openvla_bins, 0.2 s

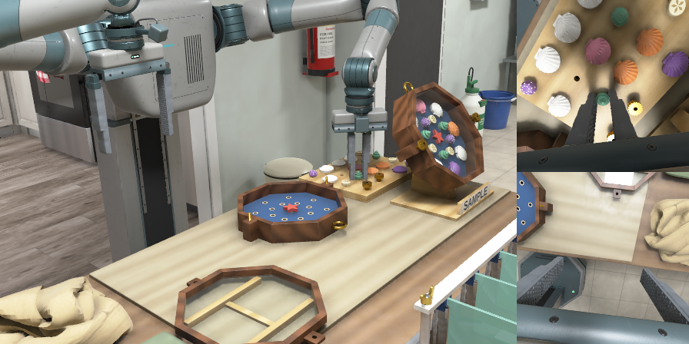R -225 -65 1085, 5 94 34, -69 28 -66, 128. L 254 5 1482, 5 94 34, 100 -5 1, 21. Base. Camera 566, -5 -94 -34

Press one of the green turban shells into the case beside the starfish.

128 128 128 128 128 128 255 125 112 120 128 128 128 22 128 128 128
